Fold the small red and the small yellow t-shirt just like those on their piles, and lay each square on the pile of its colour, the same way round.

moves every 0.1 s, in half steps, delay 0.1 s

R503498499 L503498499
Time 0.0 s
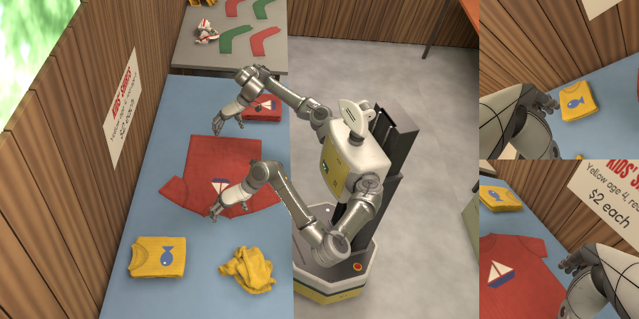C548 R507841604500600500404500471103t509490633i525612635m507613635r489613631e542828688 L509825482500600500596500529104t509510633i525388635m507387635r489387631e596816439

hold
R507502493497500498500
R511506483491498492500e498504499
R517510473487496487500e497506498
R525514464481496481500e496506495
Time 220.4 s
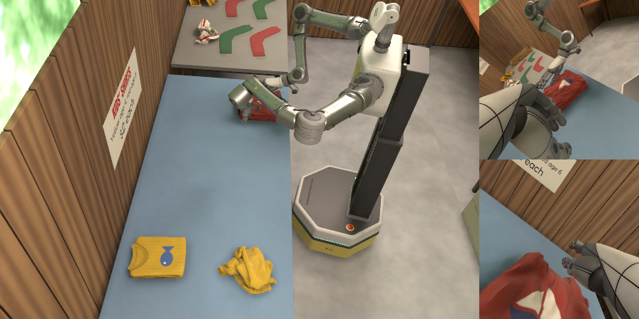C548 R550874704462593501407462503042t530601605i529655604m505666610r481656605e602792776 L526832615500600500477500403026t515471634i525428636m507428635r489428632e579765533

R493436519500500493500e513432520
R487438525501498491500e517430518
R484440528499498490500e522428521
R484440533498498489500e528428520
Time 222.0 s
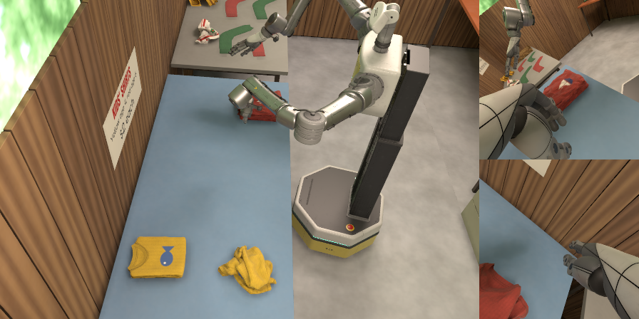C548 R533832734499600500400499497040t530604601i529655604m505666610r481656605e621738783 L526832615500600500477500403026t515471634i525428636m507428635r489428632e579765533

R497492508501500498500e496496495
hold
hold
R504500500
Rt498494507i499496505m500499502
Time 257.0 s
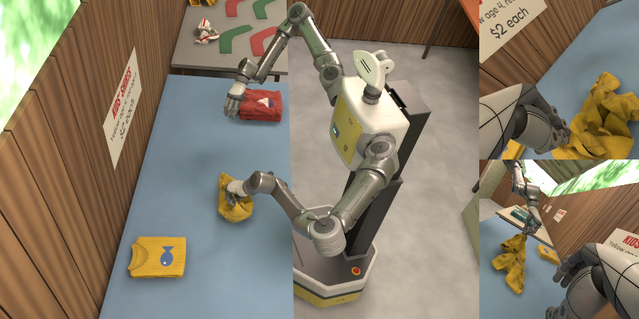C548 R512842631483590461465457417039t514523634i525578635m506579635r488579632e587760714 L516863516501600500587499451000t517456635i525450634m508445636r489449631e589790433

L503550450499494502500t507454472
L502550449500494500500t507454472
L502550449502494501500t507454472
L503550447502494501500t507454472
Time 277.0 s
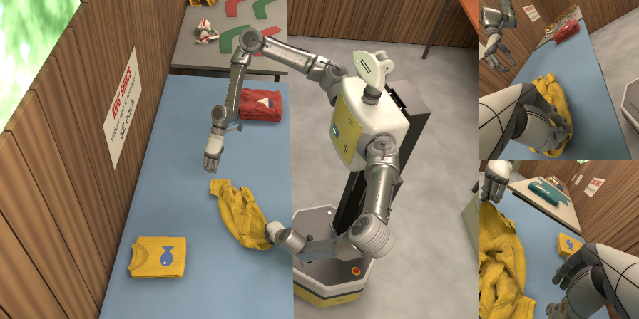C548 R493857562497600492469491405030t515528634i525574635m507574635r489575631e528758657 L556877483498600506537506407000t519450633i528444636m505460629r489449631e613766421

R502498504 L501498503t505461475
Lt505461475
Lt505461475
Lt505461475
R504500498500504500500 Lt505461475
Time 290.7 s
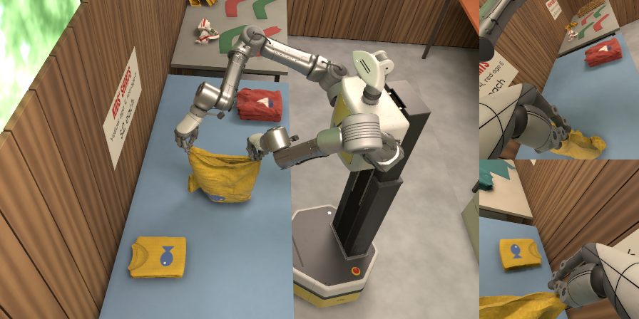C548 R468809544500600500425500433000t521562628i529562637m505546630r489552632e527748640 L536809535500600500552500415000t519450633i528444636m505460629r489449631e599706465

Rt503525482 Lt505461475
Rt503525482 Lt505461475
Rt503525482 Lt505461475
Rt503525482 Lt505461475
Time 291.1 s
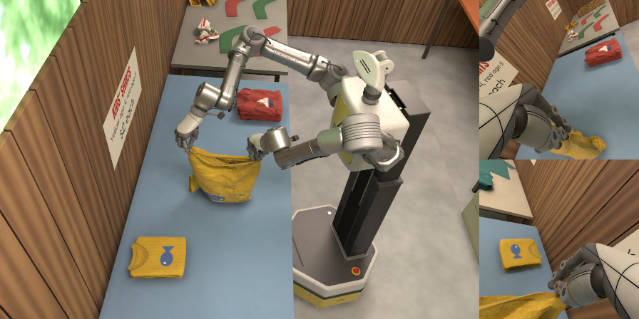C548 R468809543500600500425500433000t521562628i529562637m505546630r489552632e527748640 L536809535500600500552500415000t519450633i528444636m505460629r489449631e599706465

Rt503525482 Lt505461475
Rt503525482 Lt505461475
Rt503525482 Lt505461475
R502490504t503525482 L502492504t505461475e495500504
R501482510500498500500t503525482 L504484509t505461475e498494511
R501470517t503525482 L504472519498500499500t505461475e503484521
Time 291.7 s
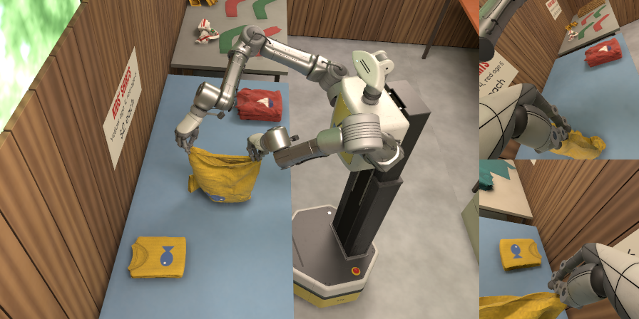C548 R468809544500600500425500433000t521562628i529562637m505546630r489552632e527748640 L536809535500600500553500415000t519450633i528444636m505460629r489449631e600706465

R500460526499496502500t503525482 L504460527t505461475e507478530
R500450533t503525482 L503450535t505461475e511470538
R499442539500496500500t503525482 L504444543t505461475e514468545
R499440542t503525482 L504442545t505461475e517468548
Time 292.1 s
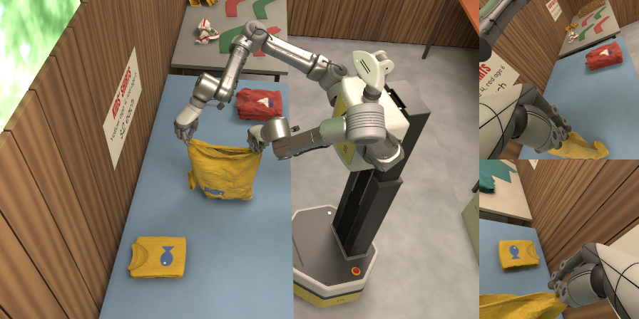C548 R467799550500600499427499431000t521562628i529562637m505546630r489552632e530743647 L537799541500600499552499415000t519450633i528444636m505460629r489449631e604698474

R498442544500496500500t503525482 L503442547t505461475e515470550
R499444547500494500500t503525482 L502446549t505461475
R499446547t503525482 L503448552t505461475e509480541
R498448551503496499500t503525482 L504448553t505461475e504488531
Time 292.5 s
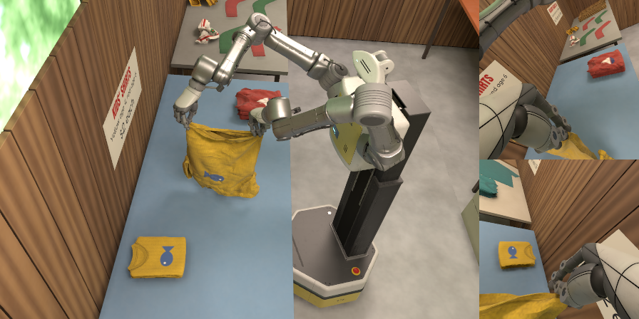C548 R466788559500600499430499429000t521562628i529562637m505546630r489552632e533740652 L537788551500600499553499415000t519450633i528444636m505460629r489449631e607693483

R498450551t503525482 L504450553t505461475e500492526
R500452552500498500500t503525482 L503454554t505461475e494494527
R499454554500498500500t503525482 L504456557t505461475e490496527
R499458557t503525482 L506460561502500501500t505461475e486498526
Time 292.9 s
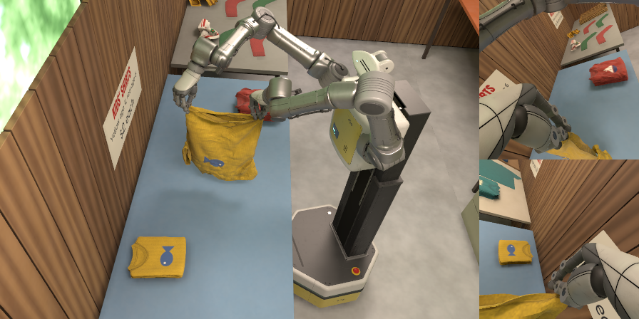C548 R465776572500600499431499427000t521562628i529562637m505546630r489552632e538737660 L537777564500600499553499415000t519450633i528444636m505460629r489449631e608689492

R500462559t503525482 L505462563t505461475e483502527
R499466561t503525482 L504466564t505461475e481504530
R500466559t503525482 L504468564t505461475e484500540
R502468560t503525482 L504470564t505461475e489496550
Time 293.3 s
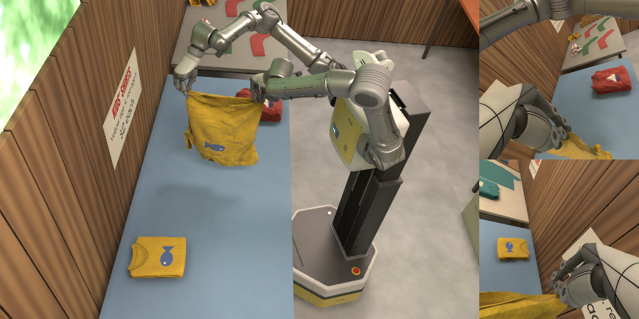C548 R465770584500600499432499427000t521562628i529562637m505546630r489552632e541736666 L537770577500600499553499415000t519450633i528444636m505460629r489449631e607689497

R502470563t503525482 L506470565t505461475e493496555
R502472563t503525482 L506472565t505461475e493498555
R501472562t503525482 L505474567t505461475e492502557
R501476562t503525482 L505478567t505461475
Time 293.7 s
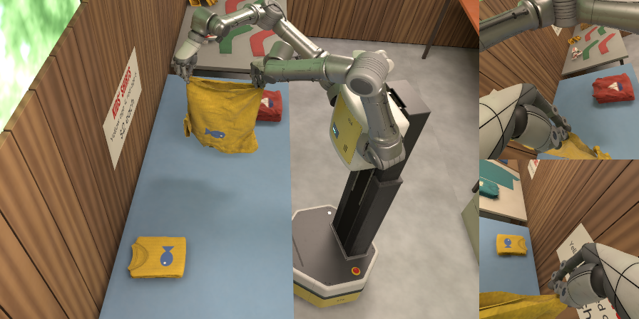C548 R464763598500600499432499427000t521562628i529562637m505546630r489552632e546735672 L537763592500600499553499415000t519450633i528444636m505460629r489449631e606687509

R501478565t503525482 L505480567t505461475
R503480566t503525482 L505480567t505461475
R503482566t503525482 L505482570t505461475
R503486559t503525482 L507486564t505461475
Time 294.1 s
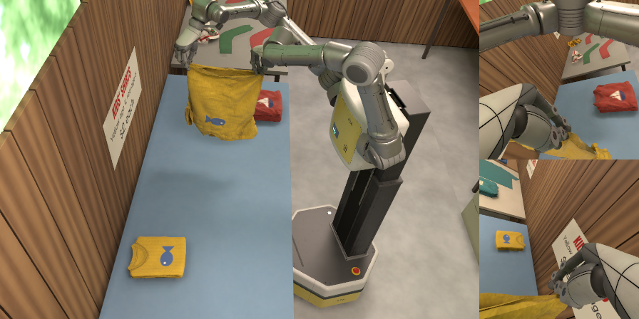C548 R464759614500600499432499427000t521562628i529562637m505546630r489552632e551736680 L537759610500600499553499415000t519450633i528444636m505460629r489449631e606688526

R503490552t503525482e510500511 L504490553t505461475
R502492537t503525482e507498507 L504494538t505461475
R503494525t503525482 L504496527t505461475
R503496514t503525482 L503496514t505461475
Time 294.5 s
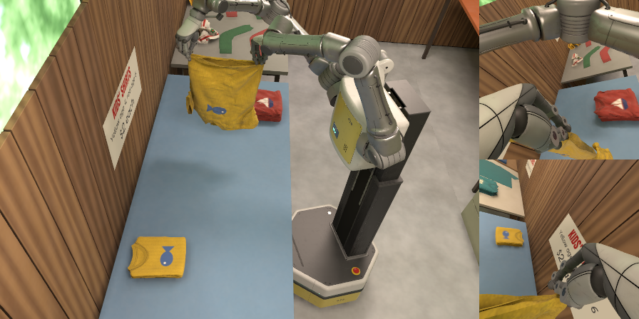C548 R464757625500600499431499427000t521562628i529562637m505546630r489552632e553736682 L538757620500600499553499415000t519450633i528444636m505460629r489449631e606690533

Rt503525482 L502498504t505461475
Rt503525482 Lt505461475
Rt503525482 L504498498t505461475
Rt503525482 Lt505461475
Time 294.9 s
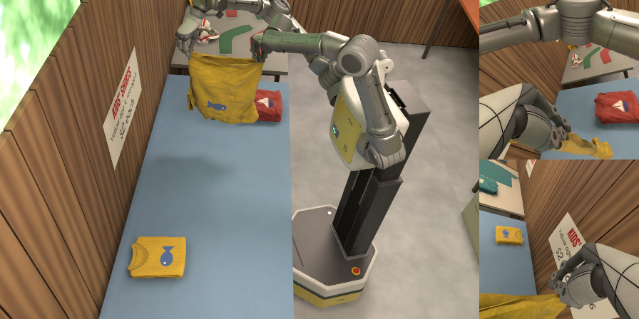C548 R464757627500600500432500427000t521562628i529562637m505546630r489552632e553736683 L538757623500600500553500415000t519450633i528444636m505460629r489449631e606690535

Rt503525482 Lt505461475
R504496498t503525482 Lt505461475
R503496495t503525482 L505496496t505461475
R503496495t503525482 Lt505461475
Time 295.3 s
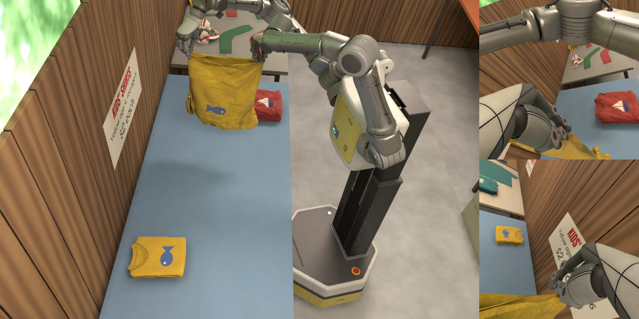C548 R464757627500600500431500427000t521562628i529562637m505546630r489552632e553736683 L538757623500600500553500415000t519450633i528444636m505460629r489449631e606690534

Rt503525482 Lt505461475
Rt503525482 Lt505461475
Rt503525482 Lt505461475
Rt503525482 Lt505461475
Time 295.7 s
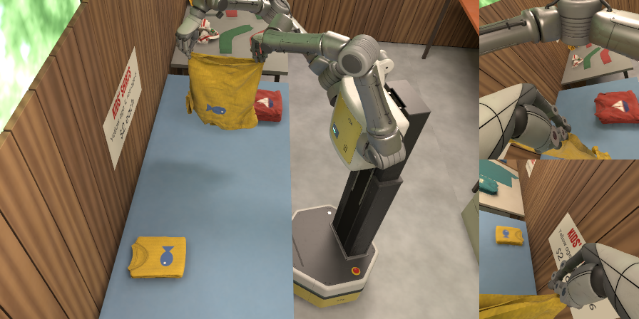C548 R464757626500600500432500427000t521562628i529562637m505546630r489552632e553736683 L538757622500600500553500415000t519450633i528444636m505460629r489449631e606690534

Rt503525482 Lt505461475
Rt503525482 Lt505461475
Rt503525482 Lt505461475
Rt503525482 Lt505461475
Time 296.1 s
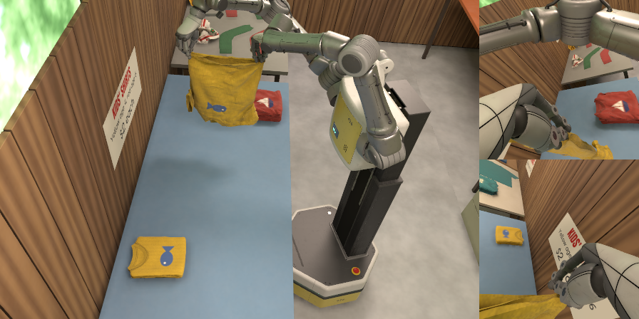C548 R464757626500600500431500427000t521562628i529562637m505546630r489552632e553736683 L538757622500600500553500415000t519450633i528444636m505460629r489449631e606690534

Rt503525482 Lt505461475
Rt503525482 Lt505461475
Rt503525482 Lt505461475
Rt503525482 Lt505461475
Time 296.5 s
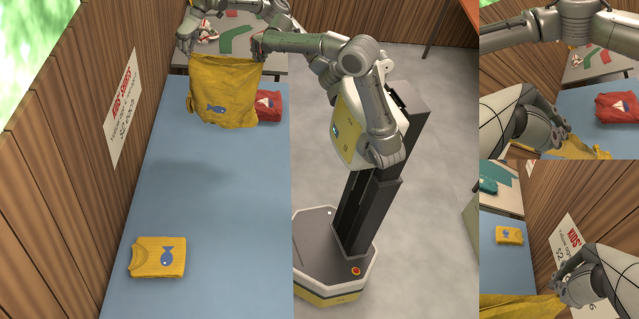C548 R464757626500600500432500427000t521562628i529562637m505546630r489552632e553736683 L538757622500600500553500415000t519450633i528444636m505460629r489449631e606690534

Rt503525482 Lt505461475
Rt503525482 Lt505461475
Rt503525482 Lt505461475
Rt503525482 Lt505461475
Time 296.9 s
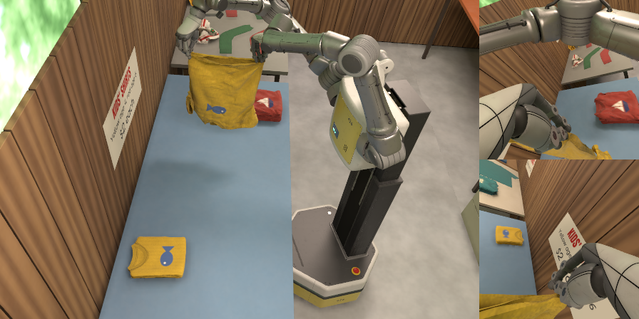C548 R464757626500600500431500427000t521562628i529562637m505546630r489552632e553736683 L538757622500600500553500415000t519450633i528444636m505460629r489449631e606690534

Rt503525482 Lt505461475
Rt503525482 Lt505461475
Rt503525482 Lt505461475
Rt503525482 Lt505461475
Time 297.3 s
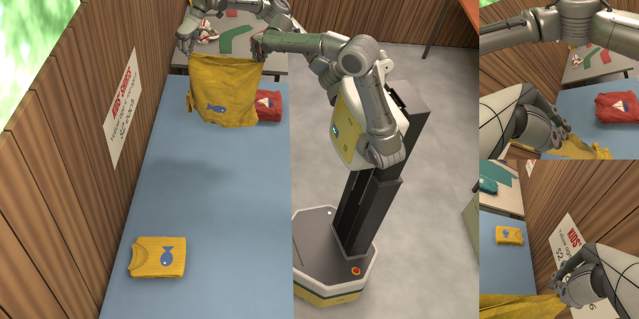C548 R464757626500600500432500427000t521562628i529562637m505546630r489552632e553736683 L538757622500600500553500415000t519450633i528444636m505460629r489449631e606690534

Rt503525482 Lt505461475
Rt503525482 Lt505461475
Rt503525482 Lt505461475
Rt503525482 Lt505461475
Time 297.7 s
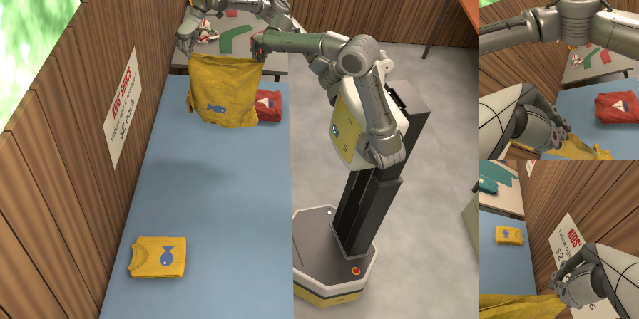C548 R464757626500600500432500427000t521562628i529562637m505546630r489552632e553736683 L538757622500600500553500415000t519450633i528444636m505460629r489449631e606690534

Rt503525482 Lt505461475
Rt503525482 Lt505461475
Rt503525482 Lt505461475
Rt503525482 L503498495t505461475
R499484431t503525482 L499486431t505461475
R494466330t503525482e444470405 L493466332t505461475e505478358
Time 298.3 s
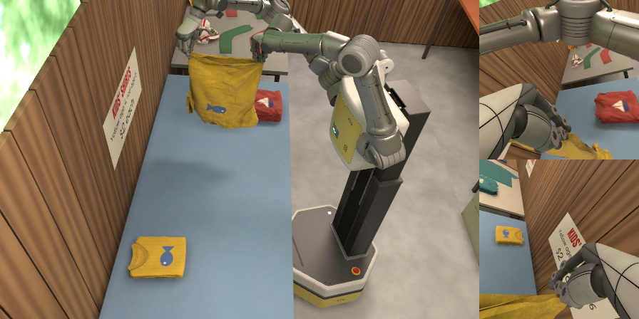C548 R464756625500600499431500427000t521562628i529562637m505546630r489552632e553736683 L538757621500600500552500415000t519450633i528444636m505460629r489449631e606690534

R498502385t503525482e467488451 L497502386t505461475e484496409
R507574566t503525482e530538569 L507574566t505461475e454532572
R511590668t503525482e552554604 L513592665t505461475e454542635
R509550634t503525482 L513554629t505461475e477526578
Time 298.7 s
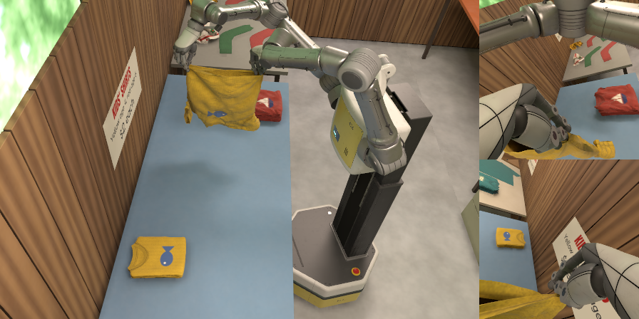C548 R463765620500600501432500427000t521562628i529562637m505546630r489552632e553739684 L537765616500600501553500415000t519450633i528444636m505460629r489449631e601692531

R505510544t503525482 Lt505461475
Rt503525482i491470485 L505494477t505461475
R505490463t503525482 Lt505464476
Rt503525482 Lt504466477m500501499
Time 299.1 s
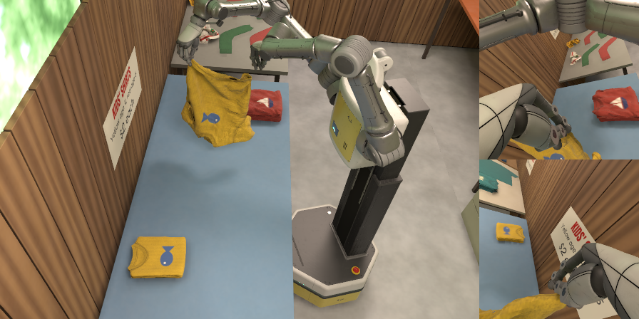C548 R464766625500600500432500427000t521562628i529562637m505546630r489552632e554739685 L538767621500600500553500415000t519446631i528444636m505461629r489449631e601692531

Rt503525482 Lt504466477
Rt503525482 Lt498510503i497501499m501484507r500496500
Rt503525482 L504500512
Rt503525482 Lt499501500i496507497m501489504
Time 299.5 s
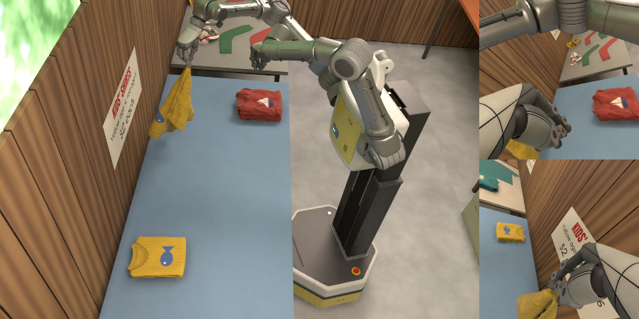C548 R464767628500600499431500427000t521562628i529562637m505545630r489552632e554740686 L538767623500600500553500415000t519448632i527442637m506455631r489447631e601692533

R505494484t503525482 Lt503473486i494522490m500503498
R505494484t503525482 L502496485t506473485
R504496490t503525482 L504496490t504482490i496518492m500501499
R504496498t503525482 L504498498t501495496i498512495m500497501
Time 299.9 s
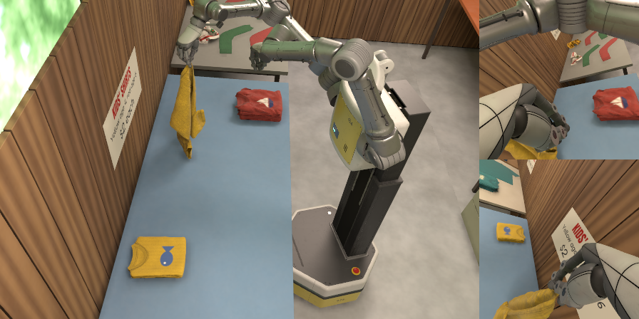C548 R464766625500600500432500427000t521562628i529562637m505545630r489552632e554739685 L538767621500600500553500415000t519446631i527441637m506452632r489445631e601692532

Rt503525482 Lt500502499i498507497m500496502
Rt503525482 Lt499507501i496501500m500495503
Rt503525482 Li498502500
Rt503525482 Lt499505501
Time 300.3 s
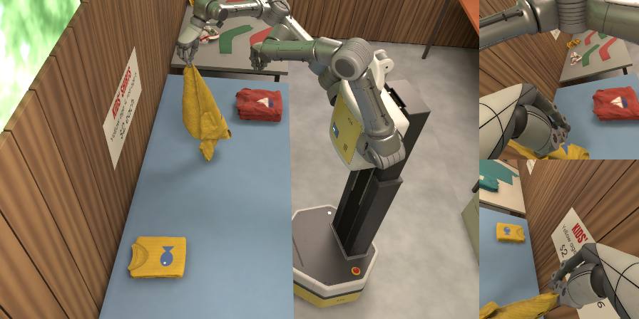C548 R464766626500600500431500427000t521562628i529562637m505545629r489552632e554739686 L538767622500600500553500415000t519450631i527442636m506451632r489445631e601692532

Rt503525482
Rt503525482
R503498499t503525482
Rt503525482
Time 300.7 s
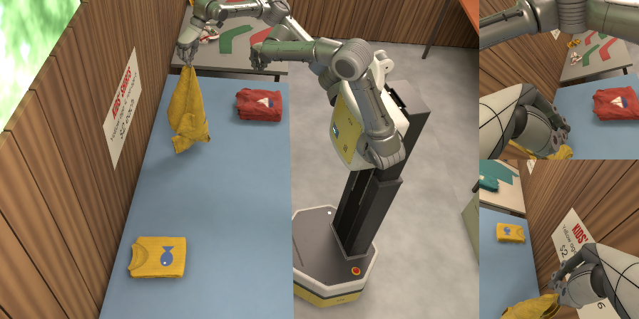C548 R464766625500600500432500427000t521562628i529562637m505545629r489552632e554739685 L538767621500600500553500415000t518452631i526443637m506450633r489445631e601692532

Rt503525482
Rt503525482
Rt503525482
Rt503525482
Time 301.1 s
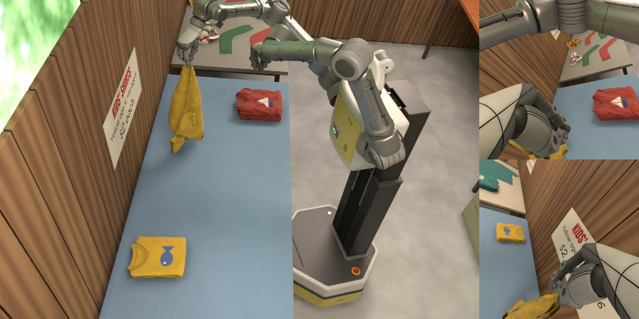C548 R464766625500600500431500427000t521562628i529562637m505545629r489552632e554739685 L538767621500600500553500415000t518452631i526443637m506450633r489445631e601692532

Rt503525482 Lm500495503
Rt503525482
Rt503525482
Rt503525482 Li500501500
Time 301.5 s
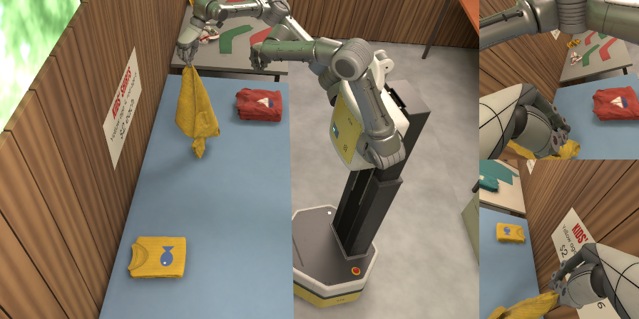C548 R464766625500600500432500427000t521562628i529562637m505545629r489552632e554739685 L538767621500600500553500415000t518453631i526443636m506447635r489445631e601692532

Rt503525482 Lm500499500
Rt503525482 Li500501500
Rt503525482 Lt500499499i499503499m500501499
Rt503525482 Lt503484493i497511495m500505497
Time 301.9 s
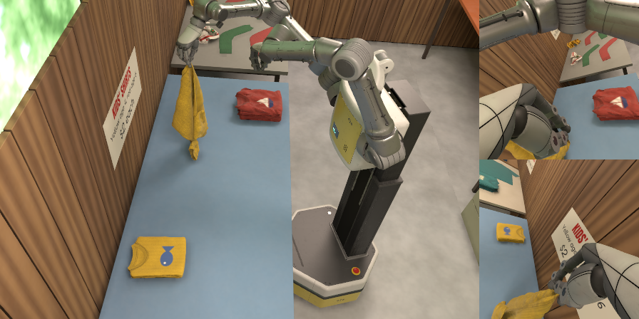C548 R464766625500600500431500427000t521562628i529562637m505545629r489552632e554739685 L538767621500600500553500415000t518454632i526444636m506446635r489445631e601692532

Rt503525482 Lt502492498i498506498m500503499
Rt503525482 Lt500501501i499500500m500500501
Rt503525482 Li499500500m500500501
Rt503525482 Li500501500
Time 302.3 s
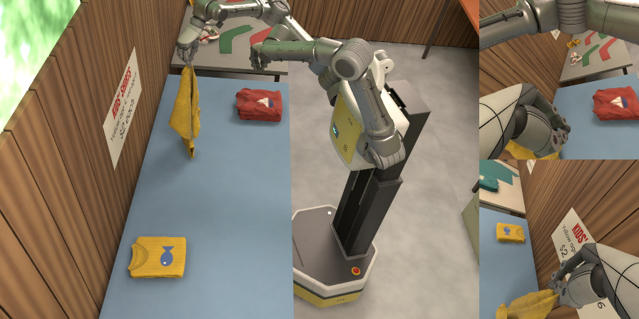C548 R464766625500600500431500427000t521562628i529562637m505545629r489552632e554739685 L538767621500600500553500415000t518453632i526443636m506446635r489445631e601692532

Rt503525482 Lt500501500
Rt503525482
Rt503525482
Rt503525482 Li499502499m500500499
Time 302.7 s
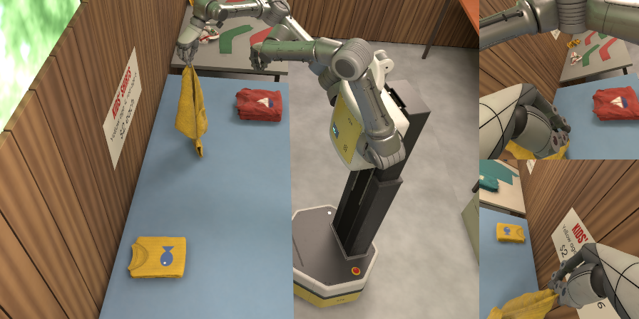C548 R464766625500600500431500427000t521562628i529562637m505545629r489552632e554739685 L538767621500600500553500415000t518454632i527443636m506447635r489445631e601692532

Rt503525482
Rt503525482 Lt500499500
Rt503525482
Rt503525482
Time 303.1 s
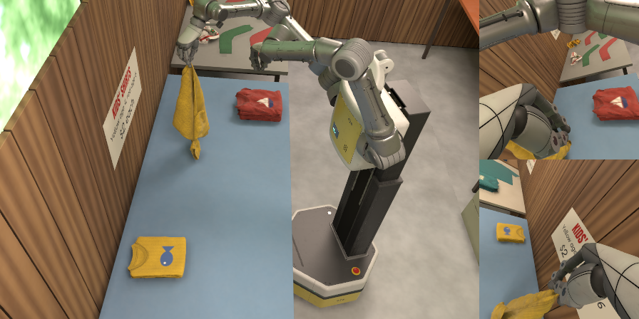C548 R464766625500600500431500427000t521562628i529562637m505545629r489552632e554739685 L538767621500600500553500415000t518454632i526444636m506447635r489445631e601692532

Rt503525482
Rt503525482
Rt503525482
Rt503525482
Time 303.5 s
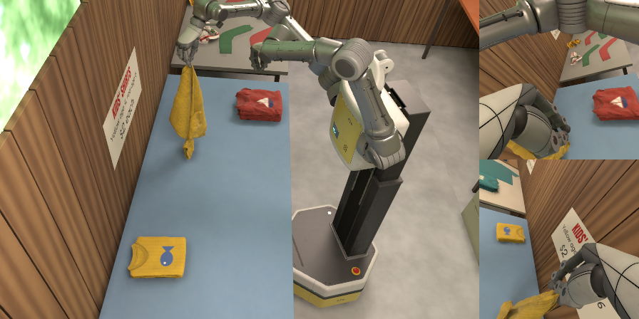C548 R464766625500600500432500427000t521562628i529562637m505545629r489552632e554739685 L538767621500600500553500415000t518454632i526443636m506447635r489445631e601692532

Rt503525482 Li499502499
Rt503525482
Rt503525482
Rt503525482 Li499503500
